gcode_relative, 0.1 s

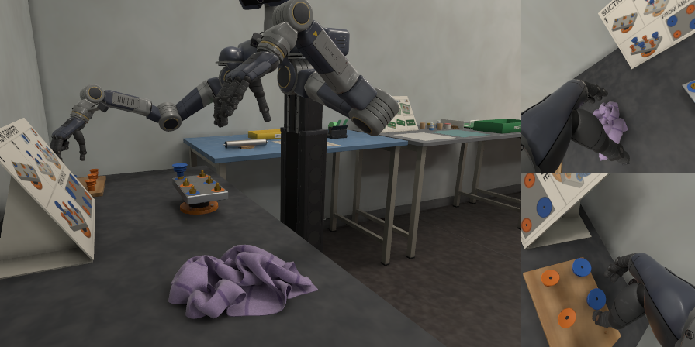R 686 -237 969, -1 -1 -100, 92 40 -1, 60, tips 15 9 124, 23 84 125, 6 85 126, -10 41 66, -21 39 59. L 402 431 1141, 0 0 -100, -100 0 0, 96, tips 15 12 123, 21 -106 124, 4 -106 125, -13 -107 122, -28 -104 102. Base. Camera 783 1092 1213, -52 -82 -25, -84 54 0

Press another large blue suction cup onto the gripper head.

T1 G91 G1 X3.7 Y-4.2 Z-2.9 A0.0 B0.0 C0.0 S60.5
